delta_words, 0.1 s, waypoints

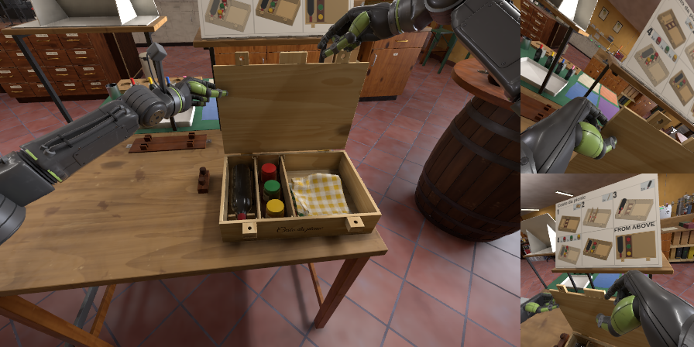R 149 136 578, -77 64 3, -7 -13 99, 17, tips 15 25 124, 15 69 125, 6 43 74, -10 40 66, -22 39 59. L -107 248 606, 87 27 42, 44 -2 -90, 5, tips 15 -32 124, 15 -61 125, 6 -43 74, -10 -40 66, -21 -39 60. Base. Head -6 42. Camera 545, 0 67 74, 100 0 0

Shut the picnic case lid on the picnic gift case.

R right 0 tipright 1t500500500i501500500m500500500r500500500l500500500 L near 10 tipaway 2 close 1t500501501i500500500m500500500r500500500l500500500 B500500500
